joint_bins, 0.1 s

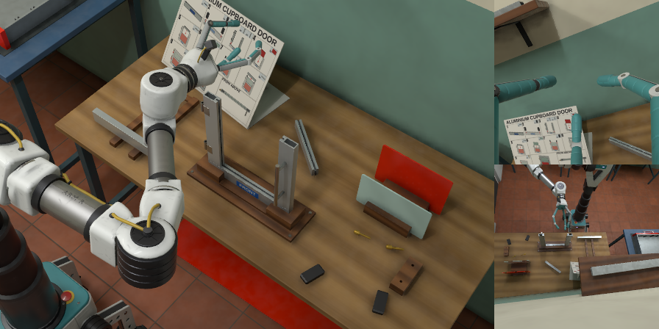R joints 60 91 -71 136 1 -43 -131, 613 -349 534, 98 4 -21, -14 -64 -75, 64, tips 0 -38 199, 33 20 199, -33 19 199. Torso joints 420. Base. Camera -294 -1079 1569, 48 38 -79, 62 -79 0

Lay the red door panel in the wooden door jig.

128 129 128 127 128 129 129 93 128 128 128 128 128 128 128 128 128 128 135 118 128
